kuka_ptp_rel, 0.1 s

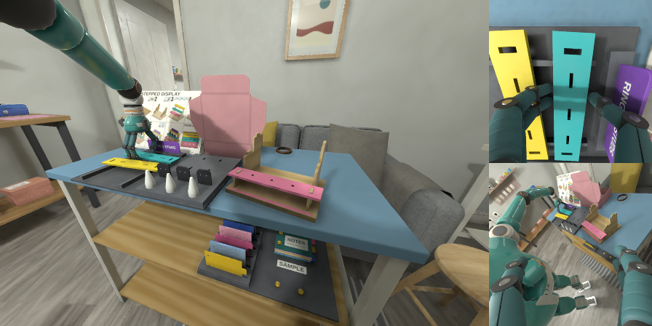R joints 71 62 -13 111 125 -82 97, 382 -94 412, -8 83 -55, 88 -20 -43, 126, tips 0 -75 146, 12 74 147, -12 74 147. L joints 69 92 -112 44 -37 61 -23, 308 759 31, -1 0 -100, 90 43 -1, 54, tips 0 36 145, 12 -35 147, -12 -35 147. Torso joints 466. Base. Head 46 23. Camera 172 66 251, 64 66 -40, 72 -70 0

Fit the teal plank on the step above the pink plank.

L: PTP_REL {A1 0.21, A2 0.24, A3 -0.11, A4 0.72, A5 -0.55, A6 -0.62, A7 0.25}
L: GRIP(54.6)
